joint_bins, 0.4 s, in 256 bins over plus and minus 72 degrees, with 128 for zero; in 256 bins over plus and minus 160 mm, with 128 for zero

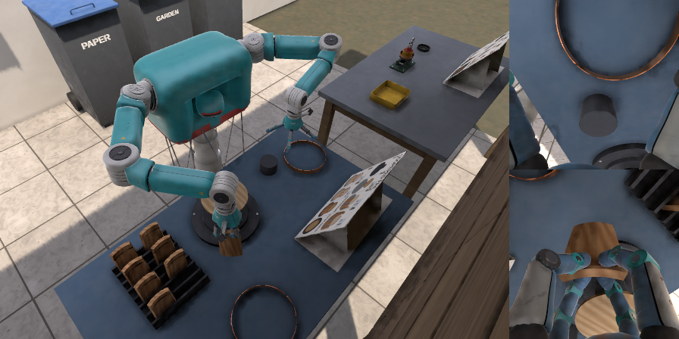R joints 83 55 -74 77 91 -87 -139, 561 -296 194, 4 -3 -100, -100 4 -4, 14, tips 0 -14 121, 15 0 121, 0 13 121, -14 0 121. L joints 79 64 -83 128 -96 77 116, 354 217 125, 1 0 -100, 82 57 1, 126, tips 0 105 99, 104 0 100, 0 -104 100, -104 0 100. Torso joints 440. Base. Camera 972 -570 1067, -48 44 -76, 67 74 1

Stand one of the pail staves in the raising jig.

127 121 130 142 124 130 85 0 128 128 128 128 128 128 129 128 128 128 128 128 128 128 128 128 128 128 128 255 128 128 128 128 128 128 128 128 128 128 128 128 128 128 128 128
